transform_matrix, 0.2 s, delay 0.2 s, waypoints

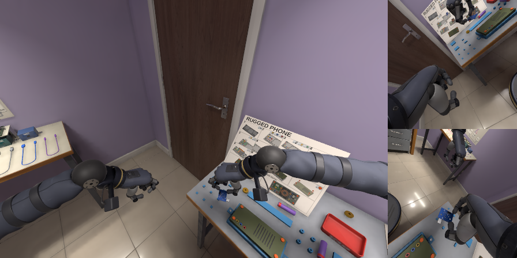R 425 -105 934, 0 0 -100, 38 92 0, 13, tips 17 27 107, 17 65 108, 7 45 62, -10 43 56, -22 42 51. L 421 179 914, 0 0 -100, -65 76 0, 6, tips 18 -31 106, 18 -62 107, 6 -43 74, -10 -40 66, -21 -39 60. Base. Head 0 34. Camera 139 0 1403, 83 0 -56, 0 -100 0
right matrix: -0.924 0.383 0.001 0.425 0.383 0.924 -0.003 -0.105 -0.002 -0.002 -1.000 0.934; gripper: 0.013; thumb: 0.017 0.027 0.107; index: 0.017 0.065 0.108; middle: 0.007 0.045 0.062; ring: -0.010 0.043 0.056; little: -0.022 0.042 0.051
left matrix: -0.764 -0.646 -0.003 0.421 -0.646 0.764 -0.003 0.179 0.004 0.000 -1.000 0.914; gripper: 0.006; thumb: 0.018 -0.031 0.106; index: 0.018 -0.062 0.107; middle: 0.006 -0.043 0.074; ring: -0.010 -0.040 0.066; little: -0.021 -0.039 0.060
base: 0.000 0.000 0.000
head: 0.001 0.597

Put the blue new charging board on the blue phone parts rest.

right matrix: -0.924 0.383 0.002 0.424 0.383 0.924 -0.003 -0.105 -0.003 -0.003 -1.000 0.934; gripper: 0.000; thumb: 0.017 0.031 0.105; index: 0.019 0.056 0.104; ring: -0.010 0.044 0.055; little: -0.021 0.041 0.051
left matrix: -0.754 -0.656 -0.004 0.421 -0.656 0.755 -0.005 0.180 0.006 -0.001 -1.000 0.914; gripper: 0.007; index: 0.018 -0.063 0.107; middle: 0.006 -0.043 0.075
base: 0.000 0.000 -0.248
